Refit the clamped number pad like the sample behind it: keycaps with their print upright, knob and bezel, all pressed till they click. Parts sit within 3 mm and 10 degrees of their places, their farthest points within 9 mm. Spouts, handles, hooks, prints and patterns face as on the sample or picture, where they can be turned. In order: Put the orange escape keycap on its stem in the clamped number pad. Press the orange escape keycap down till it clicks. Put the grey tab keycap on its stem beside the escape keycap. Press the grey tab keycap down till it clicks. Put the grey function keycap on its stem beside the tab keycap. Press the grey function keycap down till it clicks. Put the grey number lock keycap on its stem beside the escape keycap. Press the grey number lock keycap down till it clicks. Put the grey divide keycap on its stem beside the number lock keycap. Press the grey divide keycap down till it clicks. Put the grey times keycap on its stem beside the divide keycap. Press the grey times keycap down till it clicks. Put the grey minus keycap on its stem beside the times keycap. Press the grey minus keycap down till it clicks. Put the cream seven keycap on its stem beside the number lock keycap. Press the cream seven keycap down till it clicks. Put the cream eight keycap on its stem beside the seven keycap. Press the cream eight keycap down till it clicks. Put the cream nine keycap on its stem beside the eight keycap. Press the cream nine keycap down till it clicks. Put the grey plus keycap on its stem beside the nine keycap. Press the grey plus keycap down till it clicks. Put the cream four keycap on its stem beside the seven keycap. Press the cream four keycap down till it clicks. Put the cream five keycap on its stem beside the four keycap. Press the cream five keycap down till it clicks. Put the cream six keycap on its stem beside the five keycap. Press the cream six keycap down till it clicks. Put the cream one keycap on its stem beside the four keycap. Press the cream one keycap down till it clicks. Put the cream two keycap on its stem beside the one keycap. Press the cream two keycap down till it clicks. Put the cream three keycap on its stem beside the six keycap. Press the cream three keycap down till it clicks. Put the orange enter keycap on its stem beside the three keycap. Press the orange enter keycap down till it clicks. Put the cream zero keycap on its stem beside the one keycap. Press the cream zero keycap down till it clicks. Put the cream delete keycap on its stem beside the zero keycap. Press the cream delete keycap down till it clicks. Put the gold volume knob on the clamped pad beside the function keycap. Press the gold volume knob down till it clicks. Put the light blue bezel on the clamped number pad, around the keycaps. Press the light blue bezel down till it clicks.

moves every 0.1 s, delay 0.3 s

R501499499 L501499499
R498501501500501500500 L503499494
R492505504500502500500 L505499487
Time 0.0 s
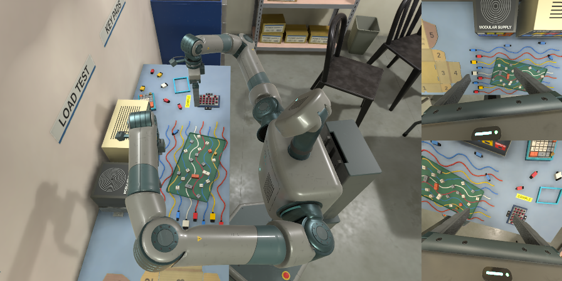C555 R480725475500600500491500600128e537695525 L449717369500600500491500600128e470655287

R483511509500504500500 L508499475
R473517514500506500500 L511499463
R464522520500508501500 L515499451
R457527525501509501500 L518499443e513503446
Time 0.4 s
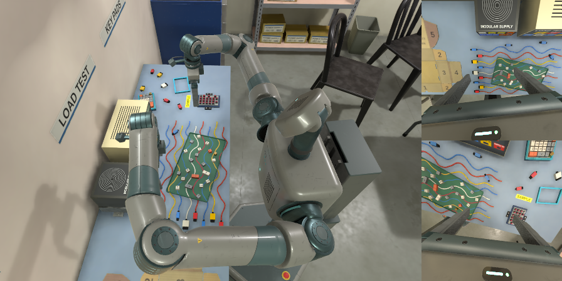C555 R477727476500600500493500600128e536696525 L450717366500600500491500600128e470655283

R454529530501509501500 L519499438e518502442
R452531532501509501500 L520499436e521503440
R452531534501509501500 L520500435e524506440
R452531534501509501500e473520491 L521500434e527508441
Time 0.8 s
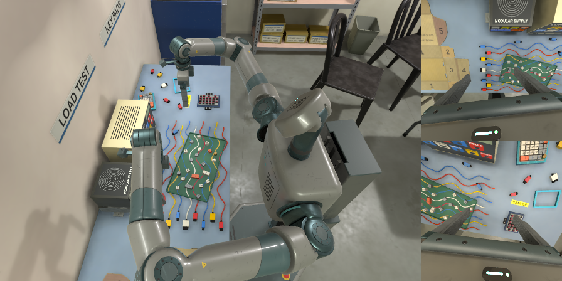C555 R464736484500600499502501600128e531701523 L455717348499600500491500600128e475656265

R452531534501509501500e471518490 L520500434e530510442
R452530534501509501500e469516488 L520499434e533511444
R451530533501509501500e467513487 L520499435e535512445
R451531531501509501500e463513484 L520499435e538514447
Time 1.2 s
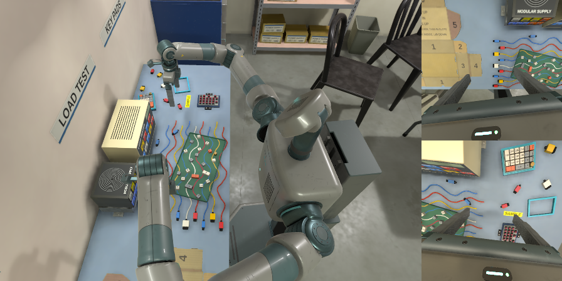C555 R447746495501600499513501599128e523708521 L462717327500600500491500600128e484658245

R449531528502509501500 L520499435e541515449
R448532524502509501500 L520500435e544517451
R448531519502509501500 L520500435e547517454
R449531513501509501500 L520500435
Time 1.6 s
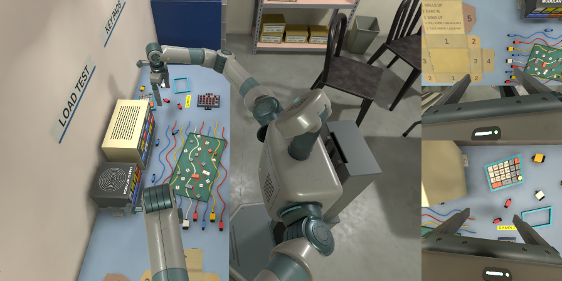C555 R432756504501600498522501598128e515711517 L467717308500600500491500600128e494661231

R456527508501509501500 L520499437
R465521505502509501500 L519499439
R477513503502508501500 L517500448
L514500459
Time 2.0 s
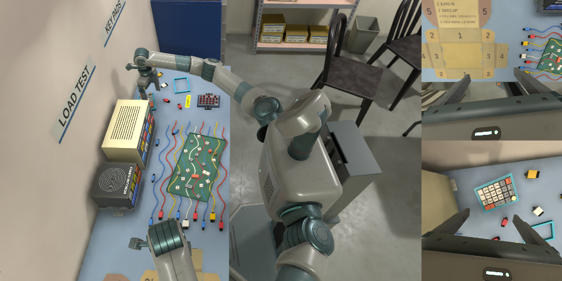C555 R415767510501600499532501595128e500716509 L474717286500600500491500600128e510667214

R495501500 L509500473
L505499486
hold
hold
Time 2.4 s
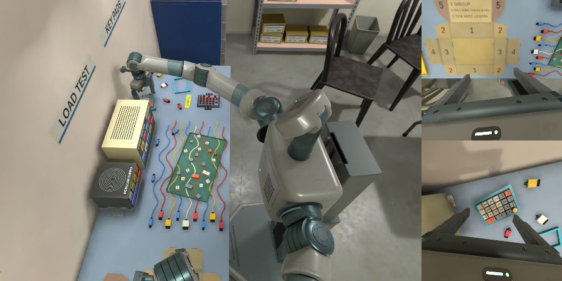C555 R407772511501600500540500592128e491718502 L479717270500600500491500600128e525674204

hold
hold
hold
hold
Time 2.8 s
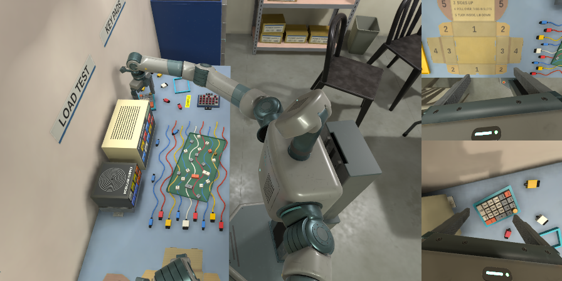C555 R407772511500600500540500592128e490718501 L480717268500600500491500600128e528675203

R502498499 L502499499
R503497499 L503499499
hold
L502499499
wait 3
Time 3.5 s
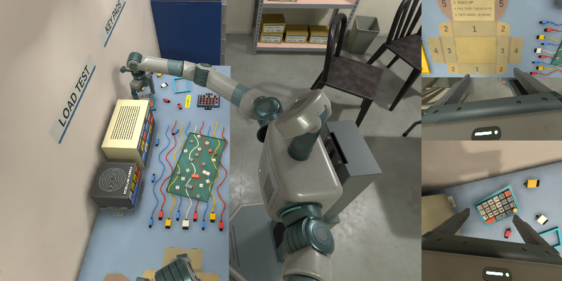C555 R407771511500600500540500592128e491718502 L480717267500600500491500600128e528675202

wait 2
B496499500
B486495500
B472490500
B459485500
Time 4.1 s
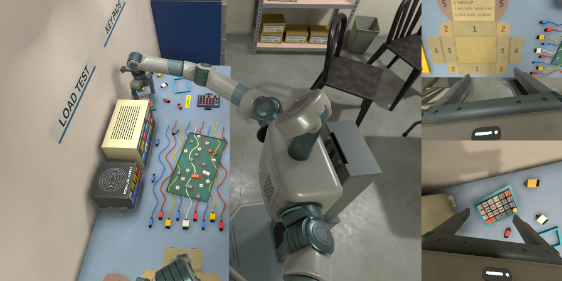C555 R407771511500600500540500592128e491718502 L480717267500600500491500600128e529675203

B450481500
B447480500
B448481500
B455484500
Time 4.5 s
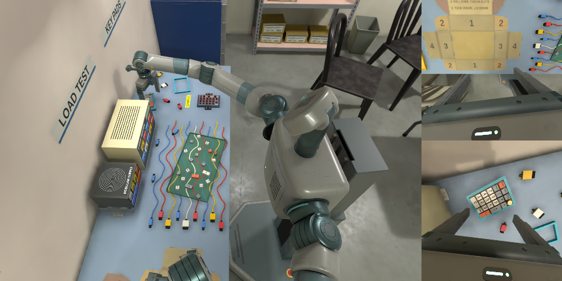C555 R417771515501600501540499592128e502718507 L490717271501600500491500600128e539675207

B466487501
B480492500
hold
hold
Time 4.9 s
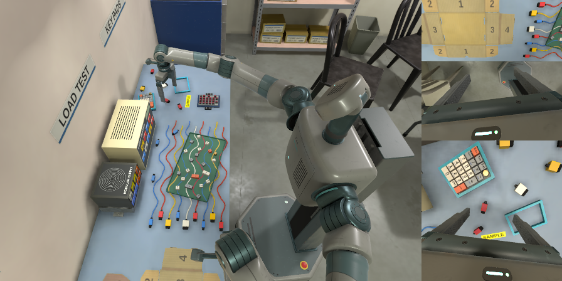C555 R441771527500600500540500592128e525718518 L514716284500600499491501600128e563675219

hold
hold
R505497502500500501500
R504497501
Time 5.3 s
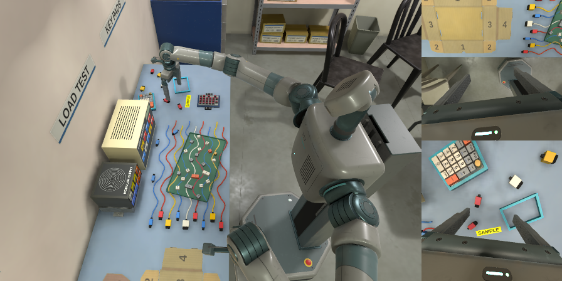C555 R443772528501600500540500592128e526718519 L515717285500600500491500600128e564675220

hold
hold
hold
hold
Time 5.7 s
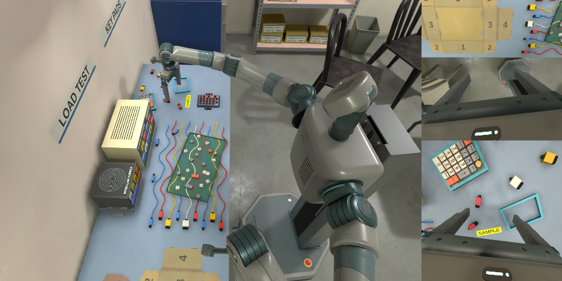C555 R444771529500600500540500592128e527718520 L516717285500600500491500600128e564675220

hold
hold
hold
R504499492
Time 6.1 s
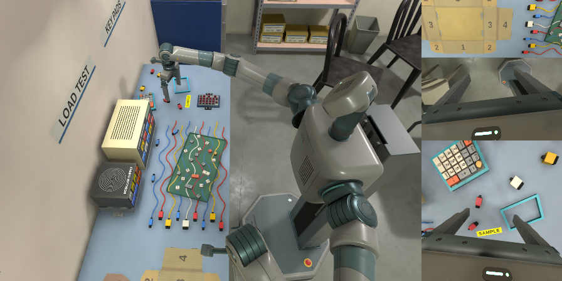C555 R443772528500600500540500592128e527718519 L516717285500600500491500600128e564675220

R507499484
R512499471500499500500
R516499461
R520499450500498500500
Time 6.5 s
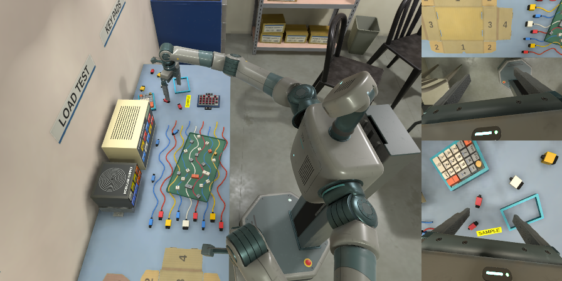C555 R444771527500600500540500592128e528719520 L516717285500600500491500600128e564675220

R523499444
R524500439
R524500438499499499500
R525500437499498499500e501502500
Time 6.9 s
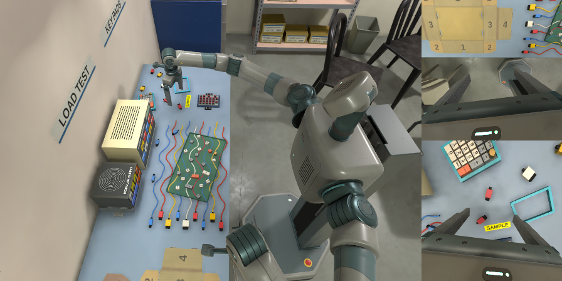C555 R449771514500600501538499592128e533721523 L516717285500600500491500600128e564675220

R525500437e499501499
R525500437499498500500e494501496
R525500437e491500494
R524499437499498499500e488500492
